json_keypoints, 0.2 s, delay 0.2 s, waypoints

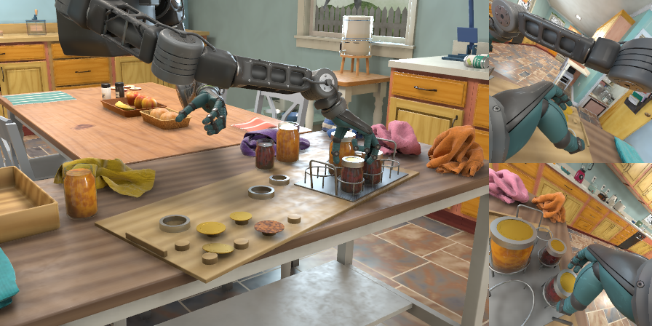R 703 -110 105, 0 1 -100, 94 34 0, 68, tips 15 5 124, 24 88 126, 6 88 125, -10 40 65. L 321 -251 213, -33 -87 -37, -94 35 -1, 71, tips 15 -4 124, 21 -89 126, 4 -89 125, -13 -90 122. Base. Camera 747 -1437 496, -23 93 -30, 97 25 1
{"right": {"points": [702.8, -110.6, 224.7, 661.0, -124.8, 104.7, 744.2, -95.0, 104.7], "thumb": [15.2, 5.0, 124.4], "index": [23.7, 88.4, 125.7], "middle": [6.1, 88.4, 125.5], "ring": [-9.8, 40.2, 65.5]}, "left": {"points": [360.4, -146.0, 257.1, 278.9, -234.5, 212.5, 363.8, -266.6, 213.4], "thumb": [15.0, -3.6, 123.9], "index": [20.8, -89.4, 125.8], "middle": [3.6, -89.2, 125.3], "ring": [-13.0, -89.9, 122.1]}, "base": [0.0, 0.0, 0.000]}

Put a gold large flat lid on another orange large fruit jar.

{"right": {"points": [703.7, -111.3, 296.1, 661.7, -125.3, 176.2, 744.7, -95.9, 176.0], "thumb": [15.3, 5.2, 124.5], "index": [23.7, 88.2, 125.7], "middle": [6.1, 88.2, 125.5], "ring": [-9.8, 40.2, 65.6]}, "left": {"points": [360.1, -146.3, 256.4, 278.6, -234.9, 211.9, 363.4, -266.9, 212.9], "thumb": [15.2, -3.1, 124.0], "index": [21.7, -90.0, 125.0], "middle": [3.6, -89.6, 124.6], "ring": [-13.0, -89.8, 122.1]}, "base": [0.0, 0.0, -0.001]}
